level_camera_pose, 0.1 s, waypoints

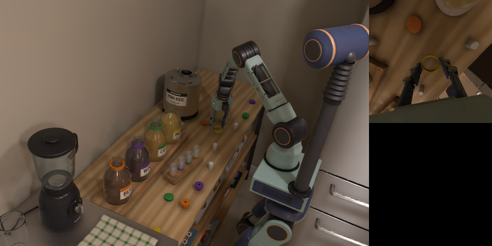R 288 1162 1696, -1 100 -1, 92 1 40, 57. Base. Camera 1219, 5 56 82, 100 -9 0
R572790674499600499592501540057 B500500500

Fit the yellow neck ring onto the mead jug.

R557772668499600499585501553054
